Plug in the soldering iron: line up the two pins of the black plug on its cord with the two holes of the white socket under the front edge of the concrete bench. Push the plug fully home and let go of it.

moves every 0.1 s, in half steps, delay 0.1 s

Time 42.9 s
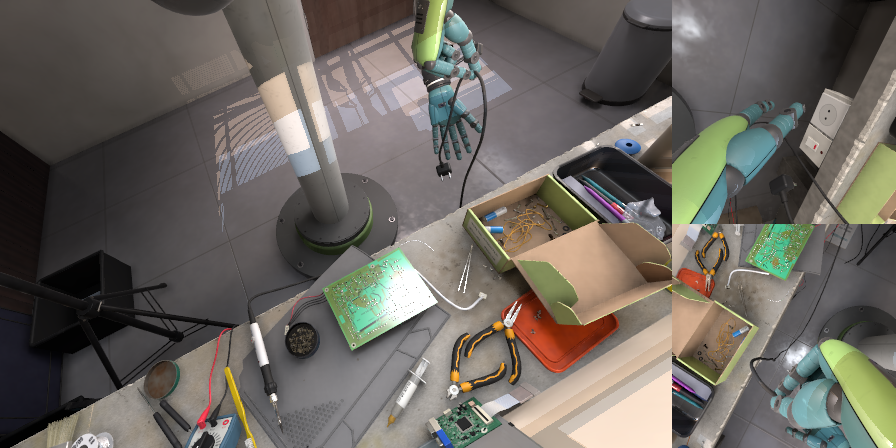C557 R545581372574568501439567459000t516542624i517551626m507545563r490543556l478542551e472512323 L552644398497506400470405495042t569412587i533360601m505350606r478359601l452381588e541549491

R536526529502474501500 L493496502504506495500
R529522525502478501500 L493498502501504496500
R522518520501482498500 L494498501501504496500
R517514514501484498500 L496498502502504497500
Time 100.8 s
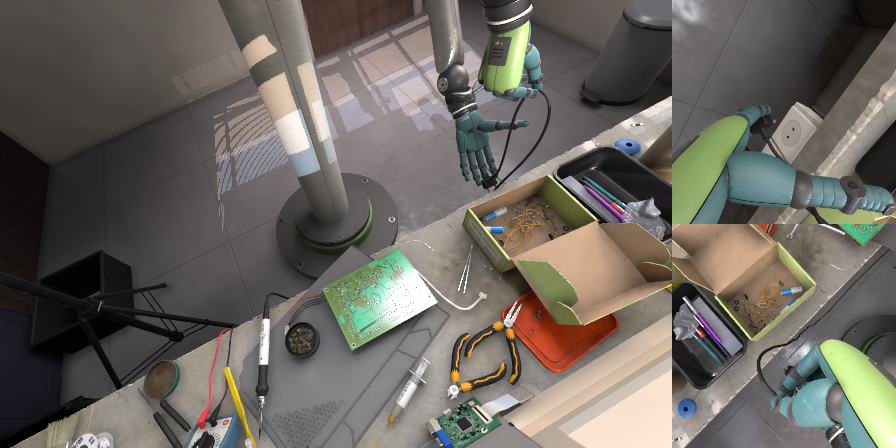C557 R575597374571568520451568444000t516543624i517552626m507545563r490543556l478542551e484519342 L570649379519502402479402494096t586514598i525362602m504346601r478369610l454391596e540555469

Li499499499
R500500500 Li499499498
hold
Lm500501501
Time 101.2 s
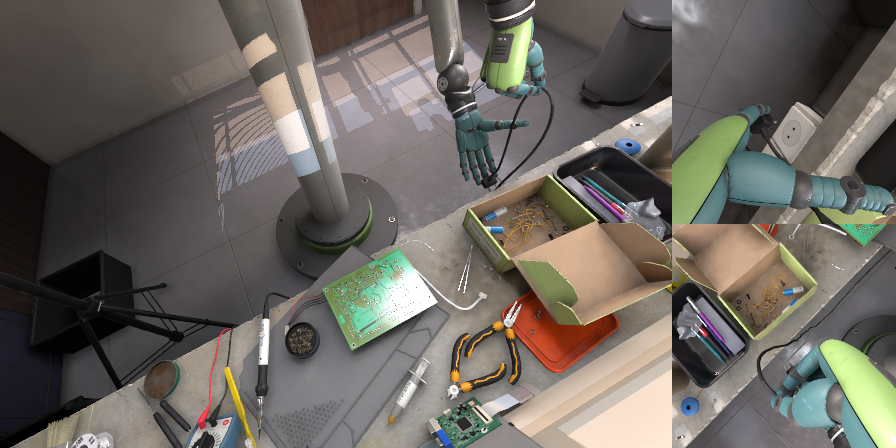C557 R576596374571567520452567444000t516543624i517552626m507545563r490543556l478542551e485519342 L570649379519502402478403494096t586514598i525361601m504346601r478369610l454391596e540555470

Lm501501502
Li498500499
Lm501502502
Li499501499m501503502r501499500
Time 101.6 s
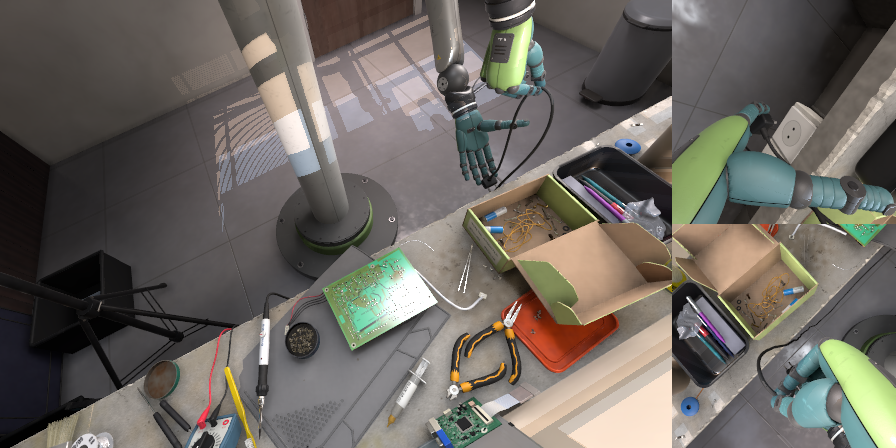C557 R576596374571567520452568444000t516543624i517552626m507545563r490543556l478542551e485519342 L570649379519502402478403494096t586514598i524361601m505346602r478369610l454391596e540555469

Lm500500499r501499499
Lm500501499
Lm499500499
Lm499500500
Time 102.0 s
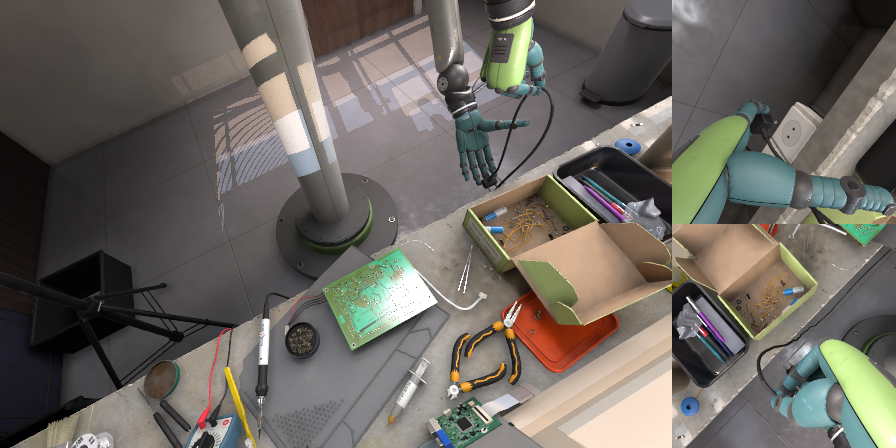C557 R576596374571567520452568444000t516543624i517552626m507545563r490543556l478542551e485519342 L570649379519502402478403494096t586514598i524362600m505347602r478368610l454391596e540555469

Li499500501m500498500
Lm500499500
Li500492488r501502502
Li502492487m500501501
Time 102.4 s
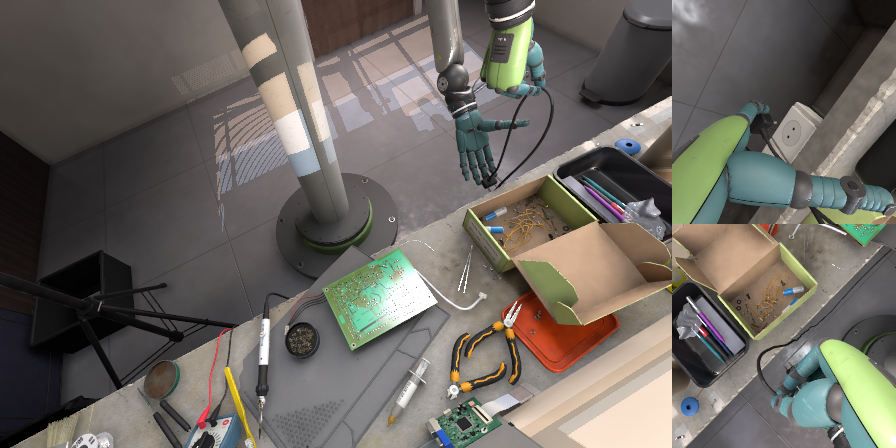C557 R576596374571567520452568444000t516543624i517552626m507545563r490543556l478542551e485519342 L570649379519502402478403494096t586514598i524361600m504346601r478368609l454391596e540555469

Li502491486m500501501
Li502498498
Li501502507
Li500505511
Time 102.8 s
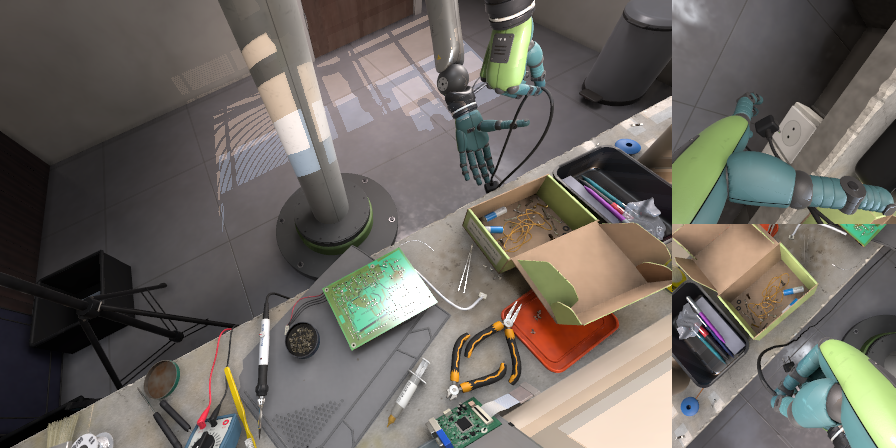C557 R576596374571567520452568444000t516543624i517552626m507545563r490543556l478542551e485519342 L570649379519502402478403494096t586515598i526352586m504347602r479370611l454391596e540555469

hold
Li500502504
hold
hold
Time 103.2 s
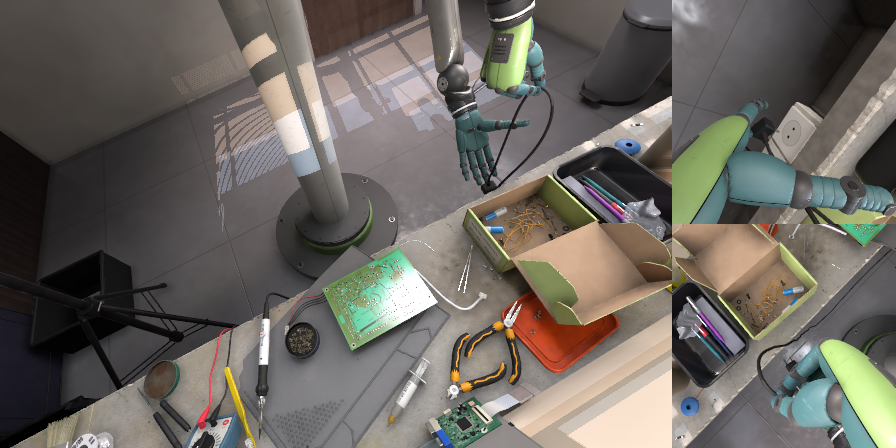C557 R576596374571567520452568444000t516543624i517552626m507545563r490543556l478542551e485519342 L570649379519502402478403494096t586515598i526357596m504347602r479370611l454391596e540555469

hold
L499500507
L497500513
L494500521
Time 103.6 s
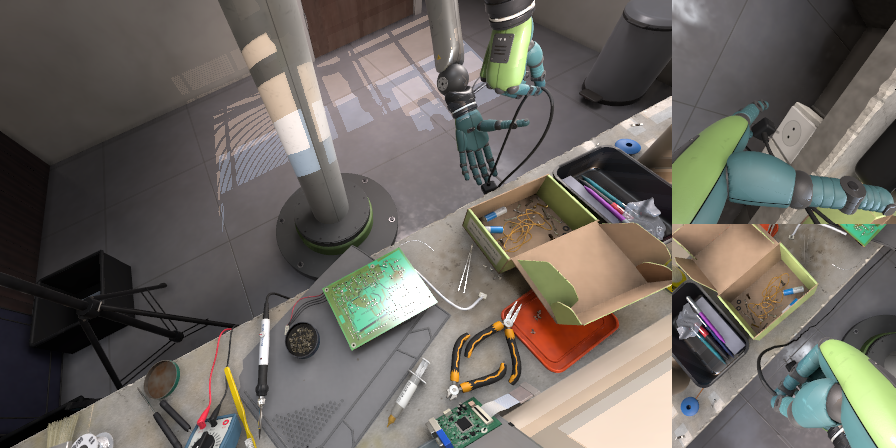C557 R576596374571567520452568444000t516543624i517552626m507545563r490543556l478542551e485519342 L570649379519502402478403494096t586515598i527357597m504347602r479370611l454391596e540555470

L490498523
L488496521
L490496515
L497498508
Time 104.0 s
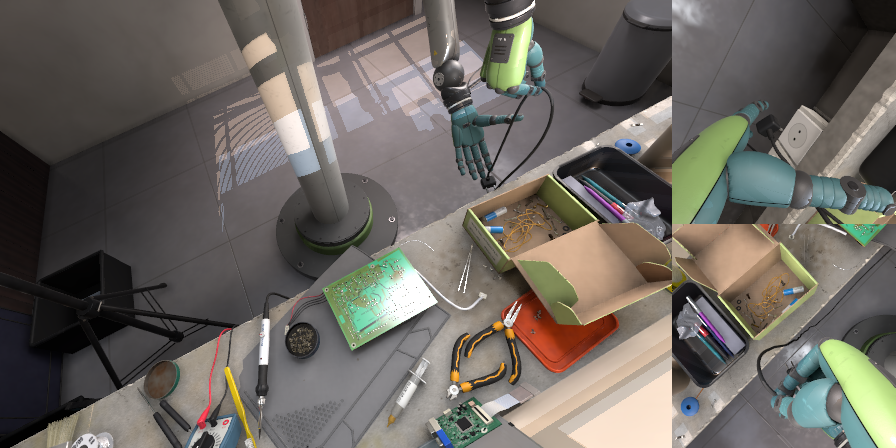C557 R576596374571567520452568444000t516543624i517552626m507545563r490543556l478542551e485519342 L568649384519502402478403494096t586515598i527357597m504347602r479370611l454391596e539555475

hold
hold
hold
Li499506507r507506504
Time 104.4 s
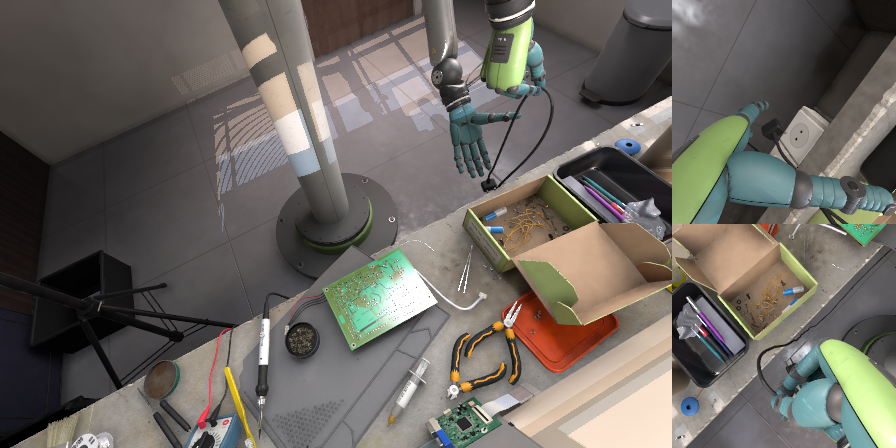C557 R576596374571567520452568444000t516543624i517552626m507545563r490543556l478542551e485519342 L568649385519502402478403494096t586515598i527357597m504347602r479370611l454391596e539555476

Li497511512r507510506
Li497511511
Li497514512r502505502
Li498516511
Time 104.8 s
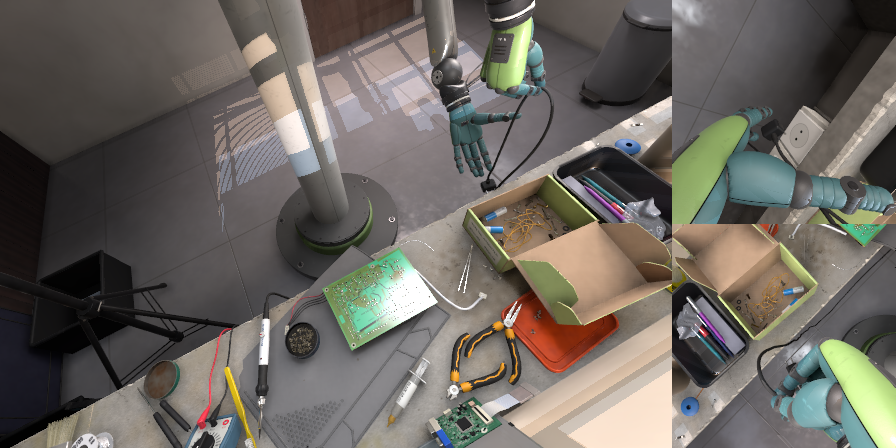C557 R576596374571567520452568444000t516543624i517552626m507545563r490543556l478542551e485519342 L568649385519502402478403494096t586515598i524366607m504347602r486379616l454391596e539555476

hold
hold
hold
hold
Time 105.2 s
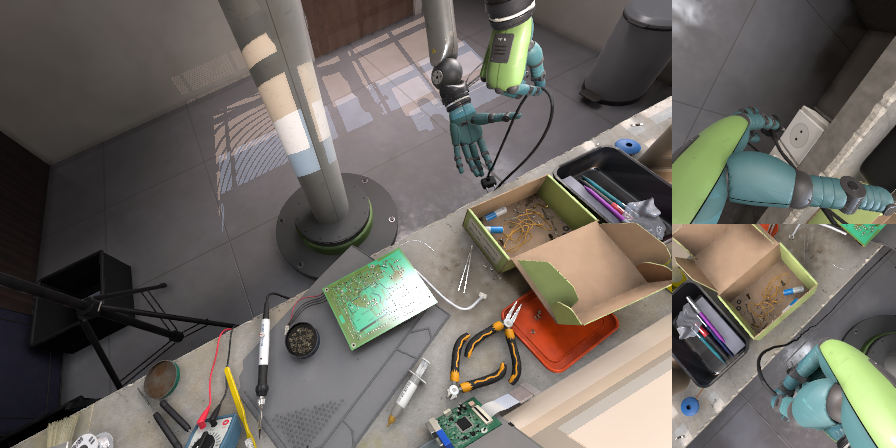C557 R576596374571567520452568444000t516543624i517552626m507545563r490543556l478542551e485519342 L568649385519502402478403494096t586514598i522381618m504347602r486380617l454391596e539555476

hold
hold
hold
hold
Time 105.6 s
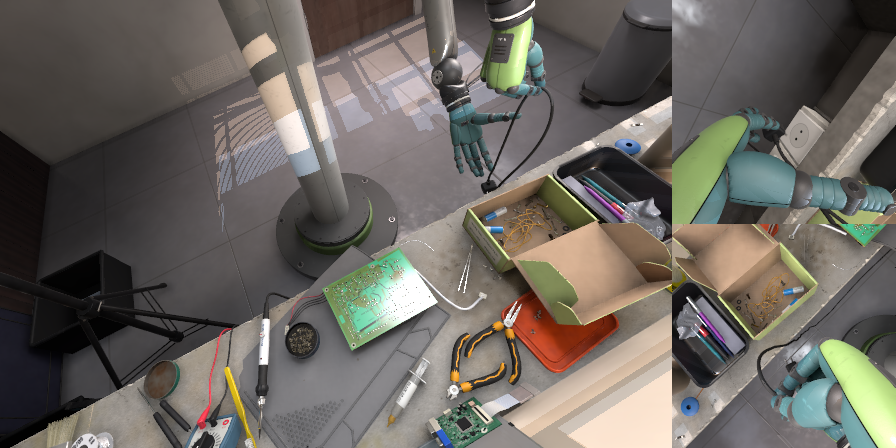C557 R576596374571567520452568444000t516543624i517552626m507545563r490543556l478542551e485519342 L568649385519502402478403494096t586515598i522382618m504347602r486380617l454391596e539555476

hold
hold
hold
hold
